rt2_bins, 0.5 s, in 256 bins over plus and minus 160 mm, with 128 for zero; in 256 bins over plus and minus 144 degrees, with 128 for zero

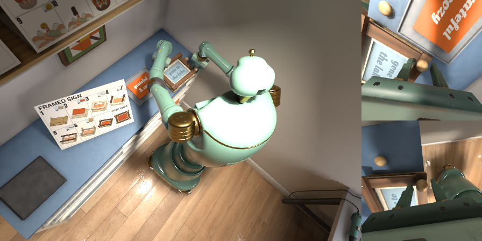R 517 -187 837, 0 -1 -100, -84 -55 1, 46. L 580 68 835, 0 0 -100, 73 69 0, 46. Base. Camera -117 531 1986, 24 -36 -90, -39 -89 24

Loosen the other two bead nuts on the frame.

0 127 129 129 128 128 128 255 129 129 128 128 128 128 255 128 128 128
